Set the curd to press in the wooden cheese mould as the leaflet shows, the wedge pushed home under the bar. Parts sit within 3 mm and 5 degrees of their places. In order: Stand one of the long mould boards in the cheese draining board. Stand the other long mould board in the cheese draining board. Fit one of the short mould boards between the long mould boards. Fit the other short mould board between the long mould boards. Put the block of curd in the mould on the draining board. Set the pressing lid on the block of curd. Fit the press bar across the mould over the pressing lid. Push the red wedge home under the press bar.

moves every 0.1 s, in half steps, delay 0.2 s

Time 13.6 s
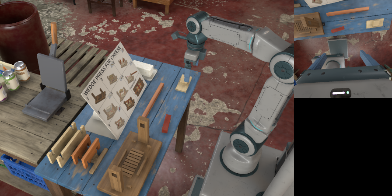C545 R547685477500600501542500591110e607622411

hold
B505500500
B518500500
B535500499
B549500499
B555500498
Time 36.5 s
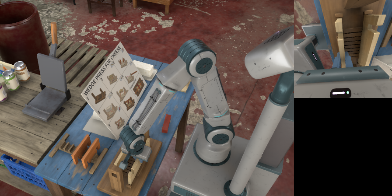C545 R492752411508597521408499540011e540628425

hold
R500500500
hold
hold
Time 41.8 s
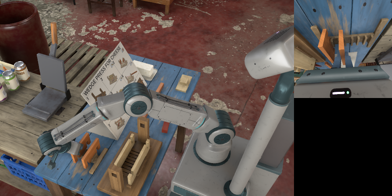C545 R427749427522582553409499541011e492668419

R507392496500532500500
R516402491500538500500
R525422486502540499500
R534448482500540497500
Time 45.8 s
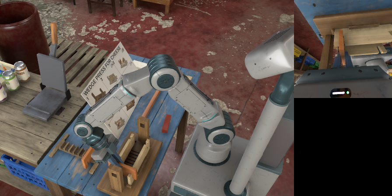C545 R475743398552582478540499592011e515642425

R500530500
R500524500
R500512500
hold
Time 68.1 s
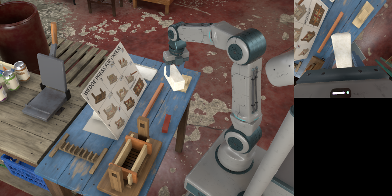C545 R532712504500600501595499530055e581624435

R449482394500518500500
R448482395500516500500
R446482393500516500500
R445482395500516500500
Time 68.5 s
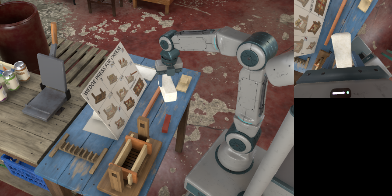C545 R522709482500600501598500518055e587623426

R443482396498516501500
R440482399498514501500
R439482400500514500500
R440484399500514500500
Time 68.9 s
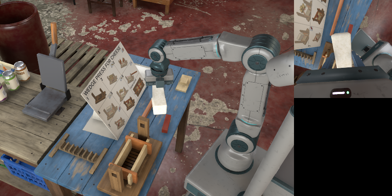C545 R511706460500600501600500506055e588622423

R439484400498514501500
R439486400498514501500
R439494400500516500500
R441516403500520500500
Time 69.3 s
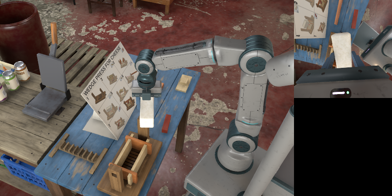C545 R497702437500600500600500495055e581623422

R449542412498526501500
R463574435498530501500
R476596460500530500500
R490600482500526500500
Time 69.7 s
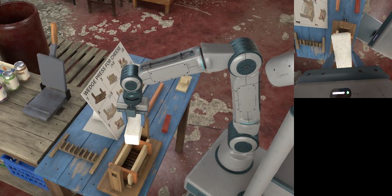C545 R487706420500600500598500482055e573625421

R496588495500522500500
R501562502498516501500
R503538503500510500500
R503514503
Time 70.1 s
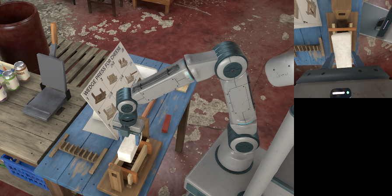C545 R483725414500600500594500465055e563628421

R501502502
hold
hold
R501512502
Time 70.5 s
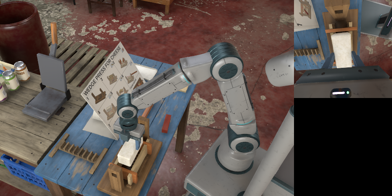C545 R483731415500600500592500460055e561629421

R501526504498502501500
R501540504
R501542502
R502544499
R500540500
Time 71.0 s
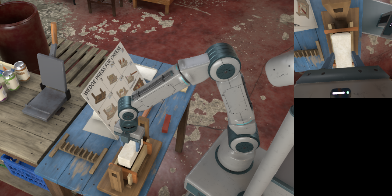C545 R484737416499600500591500460055e558630422

R501532502
R501520502
hold
R500500500
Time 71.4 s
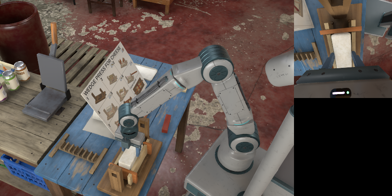C545 R483744415499600500592500460055e554632422

hold
hold
hold
R501500502500500500515
hold
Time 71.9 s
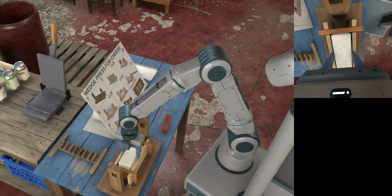C545 R483746415499600500592500460055e554632422

hold
hold
R502488499
R500468500
R500436500
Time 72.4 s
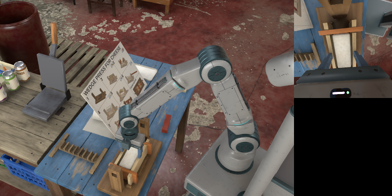C545 R484745416500600500592500460070e554632422

R500410500
R501390502
R504384507
R513396528
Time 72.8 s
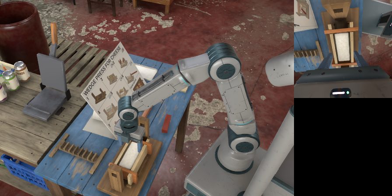C545 R484729416499600500592501460070e562628421

R529420556
R544454583
R550490596
R551516601
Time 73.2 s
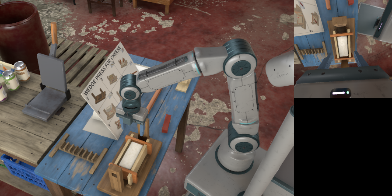C545 R487712423499600500592501460070e571625421

R553528602
R553532602
R553534599
R551534601502498499493
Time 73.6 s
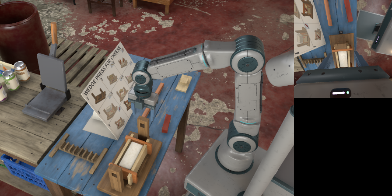C545 R498715443499600500592500460070e578624423

R553532599
R553532599
R550532599
R551534601500500500500
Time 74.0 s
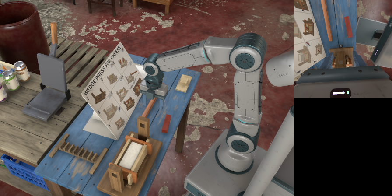C545 R509722463500600500592500461063e580624427

R551534601
R551532601
R551532601
R551532601
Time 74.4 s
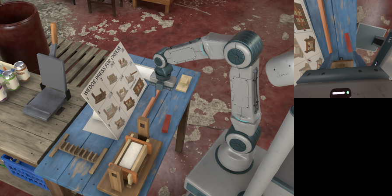C545 R521730486500600500592500461063e576625434

R551532601501498502500
R551532601
R551532601
R551532601502500499500
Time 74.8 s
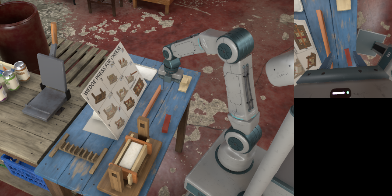C545 R530735504500600500592500462063e573628442

R551532601
R553532602
R553534602
R551534601
